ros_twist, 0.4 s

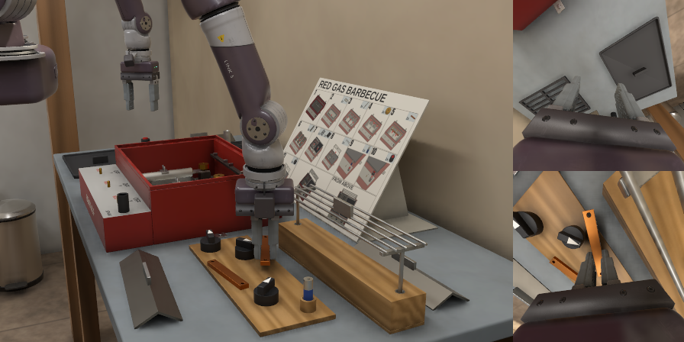R 438 -386 38, 3 6 -100, 91 -41 0, 15. L 400 380 178, -1 0 -100, -77 64 0, 64. Base. Camera 67 -1245 439, 37 89 -27, 92 -39 -2

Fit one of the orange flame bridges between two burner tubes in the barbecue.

right_twist: {linear: {x: -0.013, y: 0.102, z: 0.205}, angular: {x: 0.00, y: 0.00, z: -0.03}}
right_gripper: {position: 0.000}
left_twist: {linear: {x: -0.001, y: 0.000, z: 0.000}, angular: {x: 0.00, y: 0.00, z: 0.00}}
left_gripper: {position: 0.064}
cmd_vel: {linear: {x: 0.000, y: 0.000}, angular: {z: 0.000}}
